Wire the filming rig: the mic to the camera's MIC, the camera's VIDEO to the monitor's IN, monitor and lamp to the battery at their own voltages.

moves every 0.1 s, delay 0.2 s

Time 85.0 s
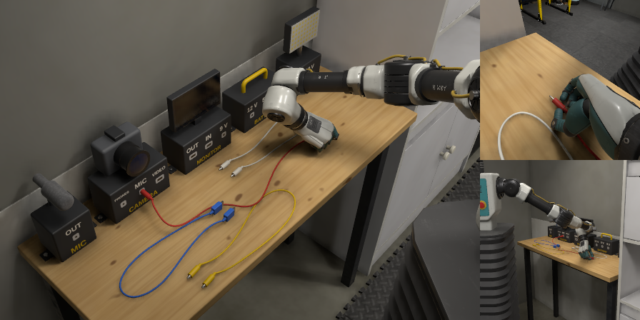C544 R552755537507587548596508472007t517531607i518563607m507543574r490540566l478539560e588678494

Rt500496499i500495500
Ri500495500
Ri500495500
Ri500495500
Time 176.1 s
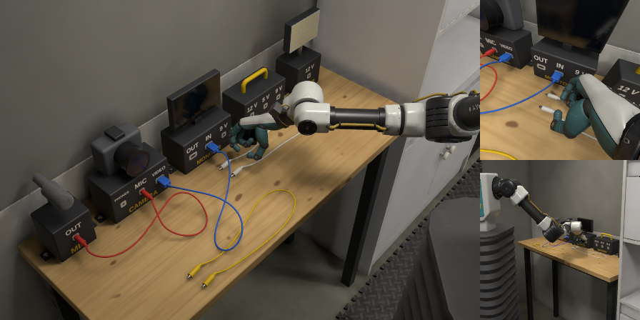C544 R501745505470587462422500563012t517528607i517566608m506544575r490540566l478539560e612695482

R497512495
R500510497
R503507496
R506506495
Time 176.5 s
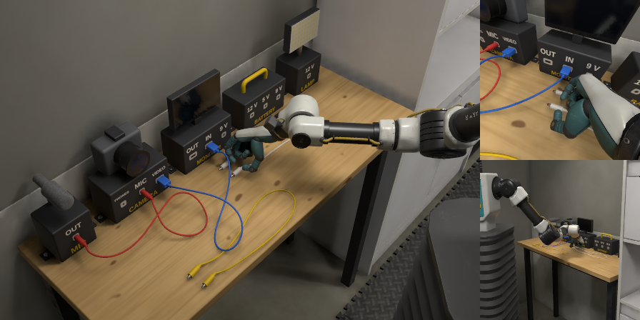C544 R499751501469587462422500563012t517528607i517566608m506544575r490540566l478539560e608700476

R506507494
R505506495
R503503497
hold
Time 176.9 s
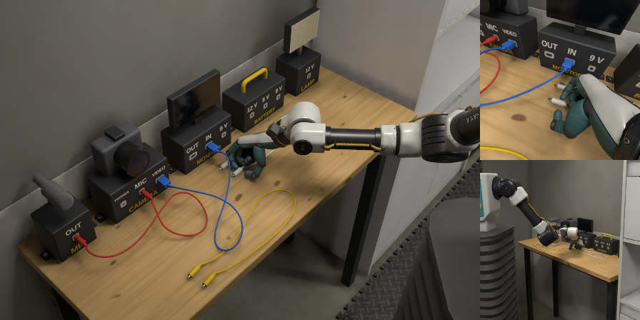C544 R500755500469587462423500563012t517528607i517566608m506544575r490540566l478539560e610701475

hold
Rt500504500i501495500
hold
R500500499i500495500
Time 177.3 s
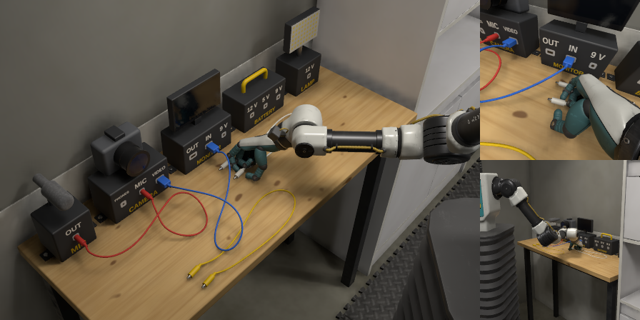C544 R501756499469587463423500563011t518529606i517566608m506544575r490540566l478539560e610702474

Rt499502500i500495500
Rt499502500i500495500
Ri500495500
Ri500499500
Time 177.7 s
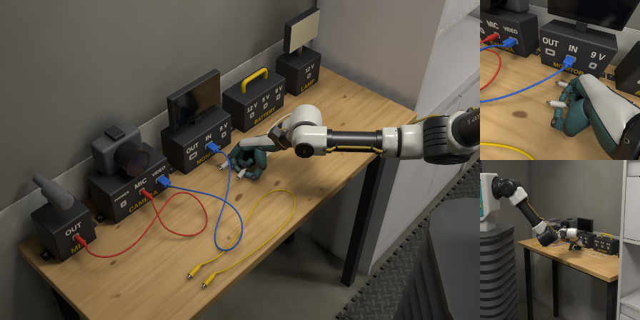C544 R501756499469587463423500563004t518533606i518560608m506544575r490540566l478539560e610702474

Rt500503498i501495497m500500499r500500499l501500499
Rt501509495i502491494m500500497r500500497l501500497
Rt502513493i503487492
Rt501513493m500500497r500500497l501500497
